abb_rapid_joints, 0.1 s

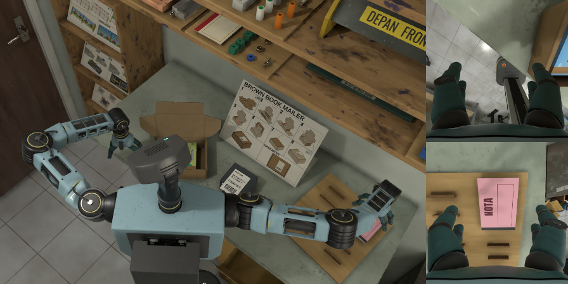R joints 55 114 -86 73 -68 58 -88, 214 -750 116, 13 -14 -98, -73 -69 0, 112, tips 19 -71 128, 19 71 128, -19 71 128, -19 -70 128. L joints 108 55 -119 111 -85 73 -36, 444 228 119, 0 0 -100, 3 -100 0, 112, tips 19 66 131, 19 -67 132, -19 -66 131, -19 66 131. Torso joints 775. Base. Camera -492 -96 1541, 58 -2 -82, 2 -100 4
T_ROB_R: MoveAbsJ [55.5,114.2,-85.7,72.8,-67.7,57.6,-88.5], vmax, fine, tool0;
T_ROB_R: g_MoveTo 111.7;
T_ROB_R: Set_thumb [18.7,-70.9,128.0];
T_ROB_R: Set_index [18.6,70.8,128.2];
T_ROB_R: Set_middle [-18.6,71.2,128.2];
T_ROB_R: Set_ring [-18.6,-70.5,128.2];
T_ROB_L: MoveAbsJ [108.0,54.8,-119.0,111.0,-85.1,73.0,-35.6], vmax, fine, tool0;
T_ROB_L: g_MoveTo 111.7;
T_ROB_L: Set_thumb [18.5,65.9,131.4];
T_ROB_L: Set_index [18.6,-66.6,131.5];
T_ROB_L: Set_middle [-18.6,-66.1,131.4];
T_ROB_L: Set_ring [-18.6,66.3,131.3];
Set_torso [775.3];
Set_base [0.0,0.0,0.0];

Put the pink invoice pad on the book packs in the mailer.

T_ROB_R: MoveAbsJ [54.2,106.1,-88.4,62.9,-64.5,62.8,-92.0], vmax, fine, tool0;
T_ROB_R: Set_thumb [18.7,-71.6,127.8];
T_ROB_R: Set_index [18.6,70.3,128.2];
T_ROB_R: Set_middle [-18.6,71.0,127.8];
T_ROB_R: Set_ring [-18.6,-70.8,128.1];
T_ROB_L: MoveAbsJ [107.9,54.7,-119.0,110.8,-85.0,73.0,-35.6], vmax, fine, tool0;
T_ROB_L: Set_index [18.6,-66.6,131.6];
T_ROB_L: Set_middle [-18.6,-66.1,131.5];
T_ROB_L: Set_ring [-18.6,66.3,131.6];
Set_base [0.1,-0.3,0.0];
